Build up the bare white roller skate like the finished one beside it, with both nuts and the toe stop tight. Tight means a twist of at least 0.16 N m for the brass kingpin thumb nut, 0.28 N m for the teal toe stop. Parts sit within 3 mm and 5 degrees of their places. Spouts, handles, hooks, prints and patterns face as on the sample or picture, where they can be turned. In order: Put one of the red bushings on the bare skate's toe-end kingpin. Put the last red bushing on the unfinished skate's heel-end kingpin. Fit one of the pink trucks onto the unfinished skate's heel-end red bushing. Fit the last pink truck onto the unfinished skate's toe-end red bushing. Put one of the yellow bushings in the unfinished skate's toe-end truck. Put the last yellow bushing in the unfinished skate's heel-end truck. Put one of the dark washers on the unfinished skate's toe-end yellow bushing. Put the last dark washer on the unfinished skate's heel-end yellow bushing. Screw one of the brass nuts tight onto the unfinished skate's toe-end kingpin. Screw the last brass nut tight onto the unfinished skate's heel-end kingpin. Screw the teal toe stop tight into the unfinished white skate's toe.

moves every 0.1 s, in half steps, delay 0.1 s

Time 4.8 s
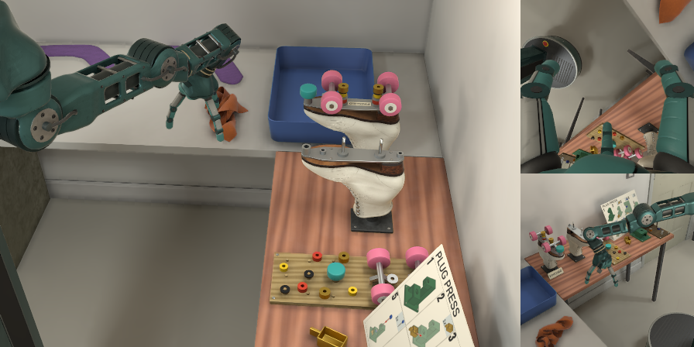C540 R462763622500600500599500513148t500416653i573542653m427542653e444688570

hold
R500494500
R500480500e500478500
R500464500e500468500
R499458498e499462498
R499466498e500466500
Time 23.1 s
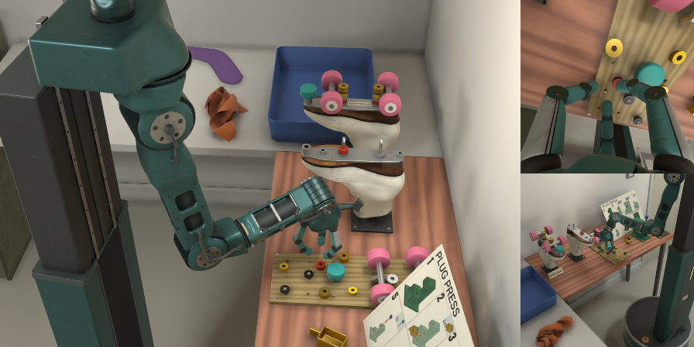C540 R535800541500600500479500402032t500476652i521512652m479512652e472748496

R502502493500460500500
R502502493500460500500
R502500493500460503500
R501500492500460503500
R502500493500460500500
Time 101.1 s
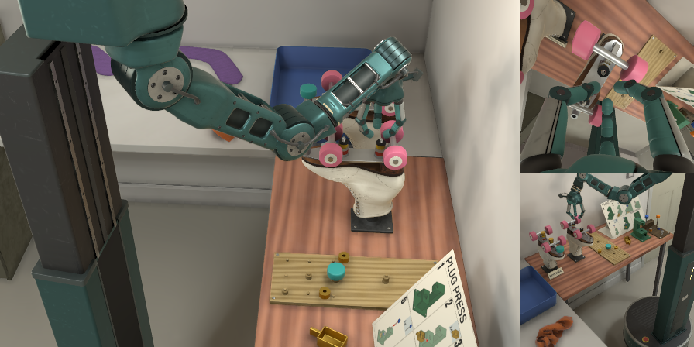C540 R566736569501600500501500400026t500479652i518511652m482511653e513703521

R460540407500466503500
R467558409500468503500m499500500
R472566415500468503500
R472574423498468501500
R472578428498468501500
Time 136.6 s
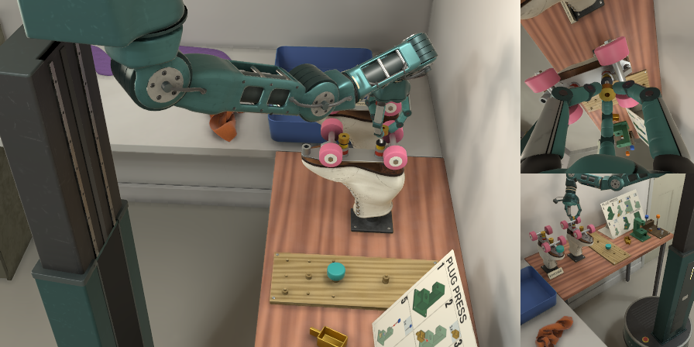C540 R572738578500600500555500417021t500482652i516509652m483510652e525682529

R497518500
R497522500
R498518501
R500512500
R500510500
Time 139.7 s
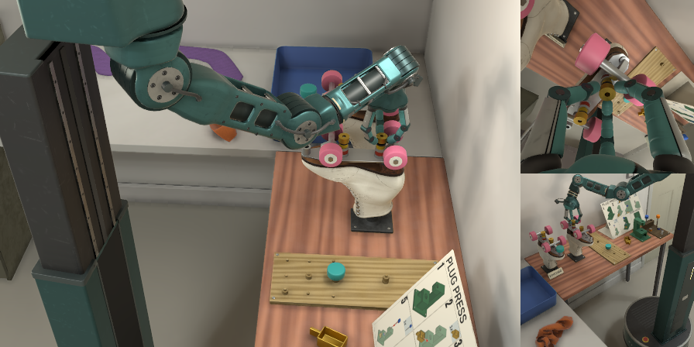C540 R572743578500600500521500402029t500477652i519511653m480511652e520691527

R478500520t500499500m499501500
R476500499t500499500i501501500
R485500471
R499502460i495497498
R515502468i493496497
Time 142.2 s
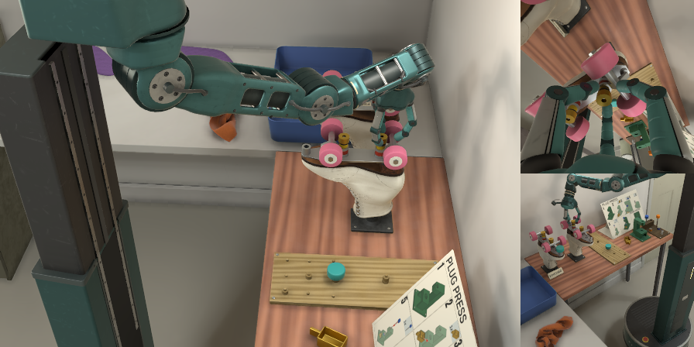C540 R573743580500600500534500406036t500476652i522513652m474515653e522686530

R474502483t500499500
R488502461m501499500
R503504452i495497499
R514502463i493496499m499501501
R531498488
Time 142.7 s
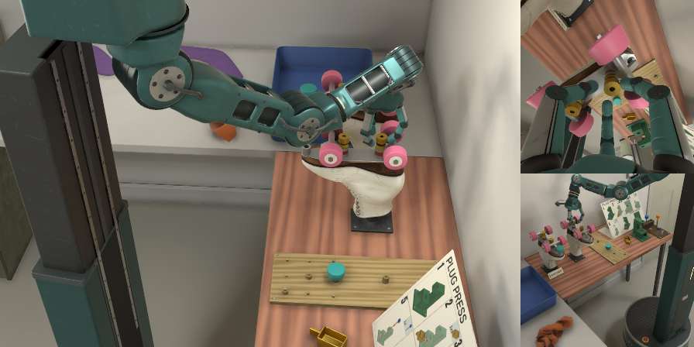C540 R570744574500600500534500406034t500475652i523513653m479512652e519694525

R541498511i499499500
R539500523
R522502528t500507499
R495500529i501501500
R472498529t500501500m502499499
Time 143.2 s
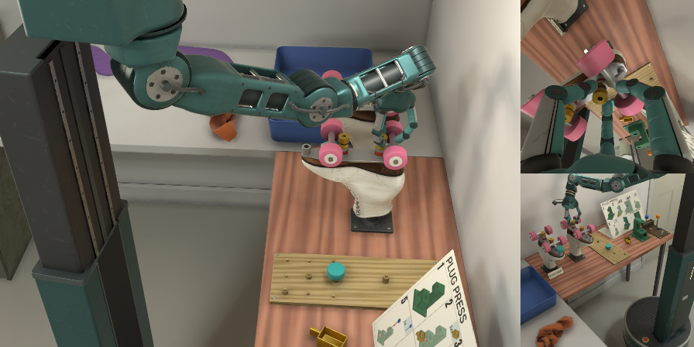C540 R576744578500600499534499406034t500475652i521512653m477513653e525683528

R459500522t500499500m505497498
R462500507m506496498
R474502483
R486502463m501500500
R492504461i495497499
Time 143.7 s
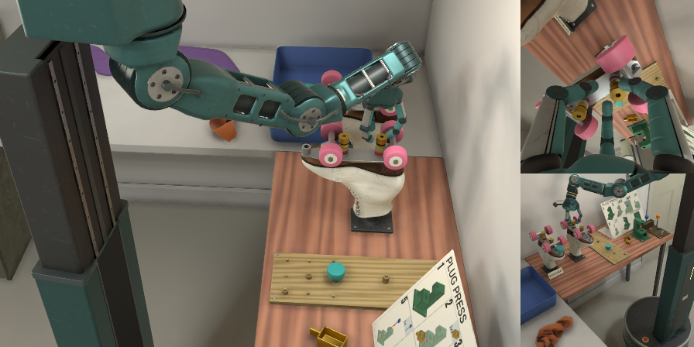C540 R569743580501600500534500406037t500475653i527516654m479512652e518694527

Ri492496498
Ri493496498
Ri494496498
Ri493496498
R509500498i493496497
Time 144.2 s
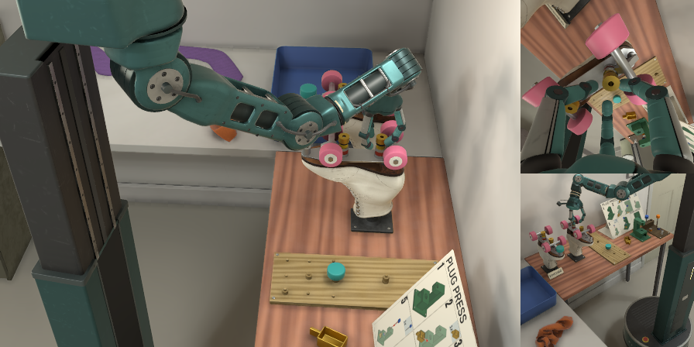C540 R568744575500600500534500406035t500475653i524514653m479512652e518695525

R517498489i493496497
R529498492i494497498
R541498504i499500500
R539500518i503502501
R527502525t500505498
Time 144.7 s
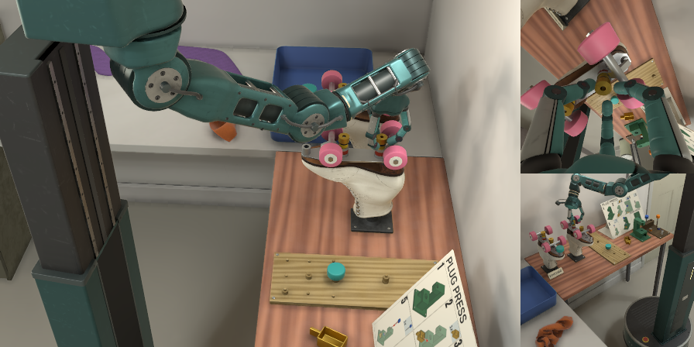C540 R574744576500600500534500406033t500471654i518510651m479512652e524686527

R503500530t500505498i503502501
R479498532t500501500
R464500526
R461500512m507496498
R470502488t500499500m506496498
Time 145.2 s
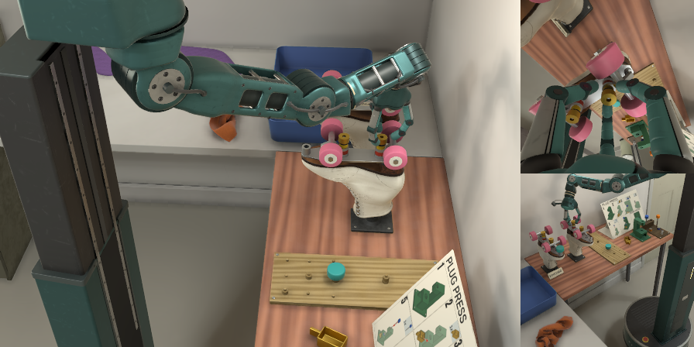C540 R572744581500600500534500406034t500475652i521512652m476514653e521688529

R482502464m502499499
R499504453
R511504459i494496498m499501500
R526500482i494497499
R539498505i498499500
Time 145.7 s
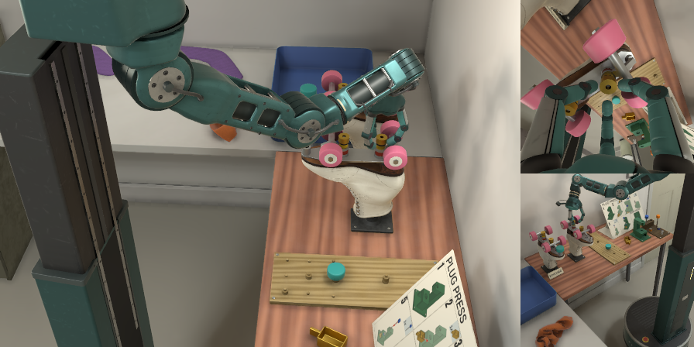C540 R570744574500600500534500406035t500473653i522513652m479512652e520692525

R542500521t500504499
R529500528t500506498i501501500
R501500530t500505499
R476498531t500501500
R461498525
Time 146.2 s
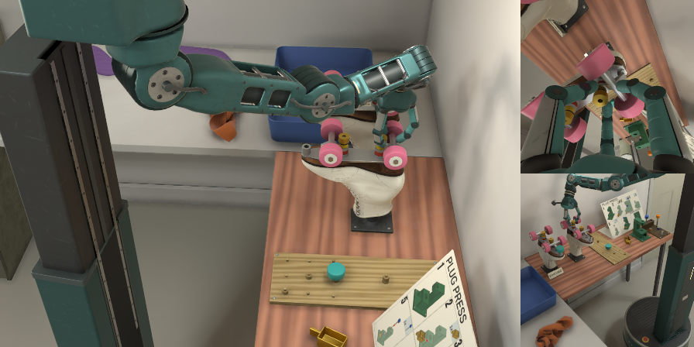C540 R576744579500600499534499406036t500476652i522512652m473515653e524683530

R461500512m507496498
R470502488t500499500m506496498
R483504465m502499500
R499504453i496498499
R512502457i493496499m499501501
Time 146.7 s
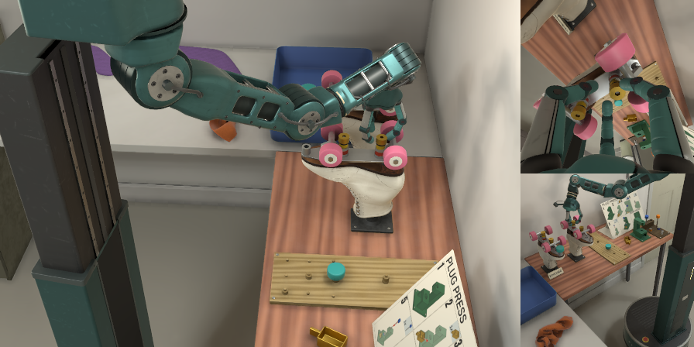C540 R569744578501600500534500406037t500475652i527516654m479512652e518694526

R528498481i493496498
R539498505i498499500
R540500522t500504499
R529502528t500507498i501501500
R503500530
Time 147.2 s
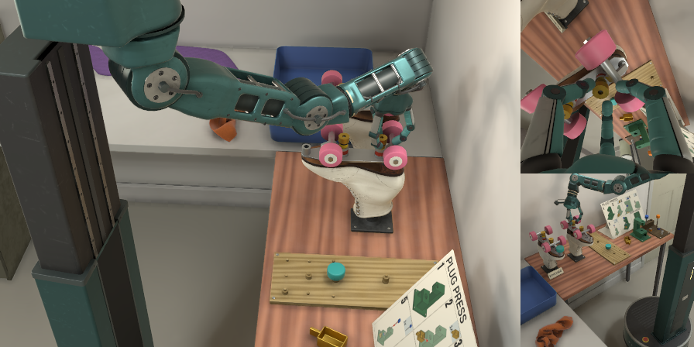C540 R575744576500600500534500406035t500472653i521512652m479512653e524686527

R478498530t500501500
R461498525
R460500514m507496498
R470502491t500499500m506496497
R483504465m502499499
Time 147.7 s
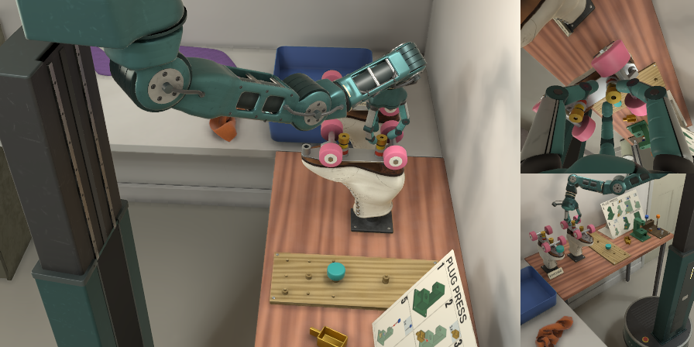C540 R570744581501600500534500406034t500475652i523513653m478513653e519691529

R499504453
R511504456i494496499m499501501
R527500479i494496499
R539498505i498499500
R540500522t500504499
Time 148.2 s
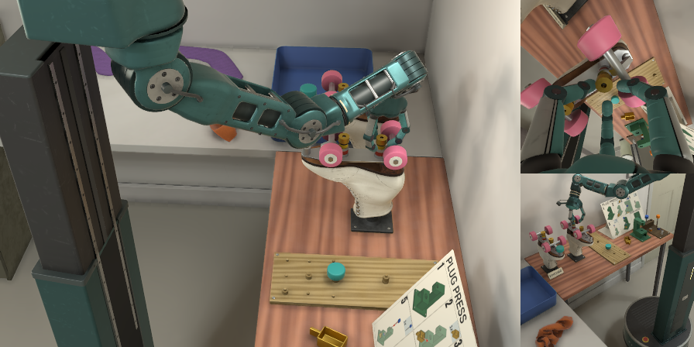C540 R572744574500600500534500406036t500470654i521512652m479512652e522689526

R529500528t500507498i501501500
R503500530
R478498530t500501500
R463498524
R458500515m507496498
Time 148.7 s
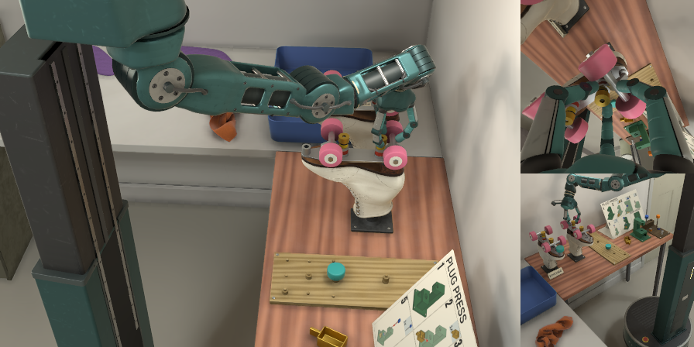C540 R575744579500600499534499406037t500476652i522512652m473516654e524683529

R468502492m507496498
R481504466m502499499
R500504454
R511504453i494496498m499501500
R526498475i493496498
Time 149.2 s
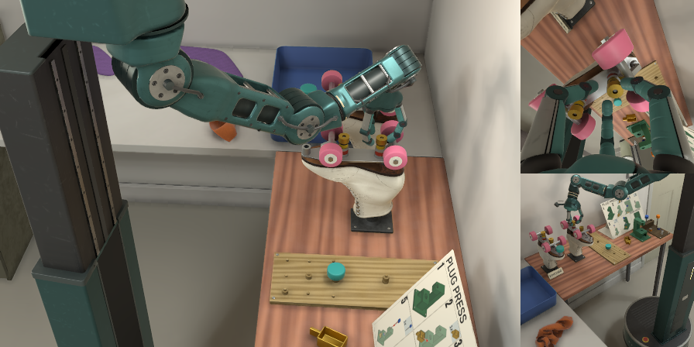C540 R569745577501600500534499406036t500475652i527515654m480512652e518694526

R540496502i497499499
R540500522
R535500531t500506498i501501500
R507504532t500505498
R481500530t500501500
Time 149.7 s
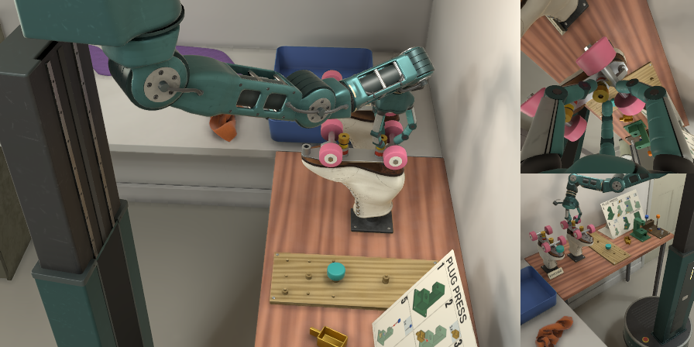C540 R576745578500600499534499406035t500475652i521512652m476514653e525682529

R470498513
R477500493t500499501m507496499
R492500486500478500500m506496498
R500502490500448500500m502499500
R503498495500450500500
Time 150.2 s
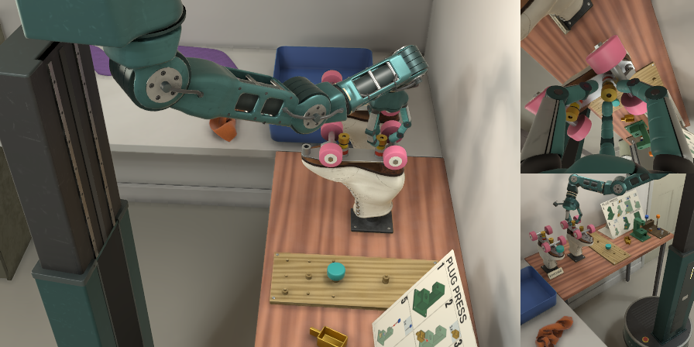C540 R572744578500600500544499410033t500475653i522513652m479512652e524684529

R502498493501476502500
Rm499500500
R497498500500500500500
Rt500502500m501499500
R500500503500502500500t500506500i497498501m505497500
